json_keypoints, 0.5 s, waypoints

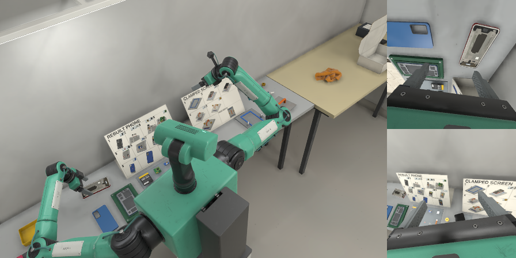R 441 -490 475, 75 14 -65, 14 -99 -5, 110. L 645 189 127, -11 -36 -93, 96 -29 0, 93. Base. Camera -428 334 1357, 54 -45 -71, -71 -70 -9
{"right": {"points": [351.7, -506.1, 552.8, 432.4, -425.5, 477.7, 450.5, -554.1, 471.7]}, "left": {"points": [657.9, 232.4, 237.7, 698.6, 172.5, 126.5, 590.5, 205.7, 126.6]}, "base": [0.0, 0.0, 0.000]}

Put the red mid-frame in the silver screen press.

{"right": {"points": [352.0, -505.9, 552.8, 432.7, -425.4, 477.6, 450.7, -554.0, 471.8]}, "left": {"points": [734.4, 221.3, 166.6, 775.0, 161.3, 55.5, 666.9, 194.5, 55.6]}}
